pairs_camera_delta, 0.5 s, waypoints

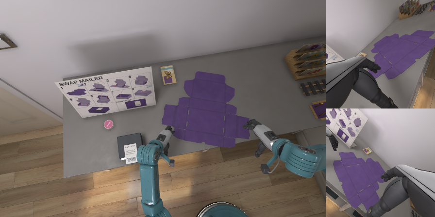R 347 123 739, 0 36 93, -21 -91 35, 96, tips 15 -12 123, 21 106 124, 4 106 125. L 29 165 902, 21 43 88, -27 89 -37, 96, tips 15 12 123, 21 -106 124, 4 -106 125. Base. Camera 1812, 0 -36 -93

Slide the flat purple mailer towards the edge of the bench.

R: position x=+3 y=+2 z=+2 rotation rx=+0.0 ry=-0.1 rz=+0.0 | L: position x=+43 y=-67 z=+16 rotation rx=+1.0 ry=-8.0 rz=+15.9
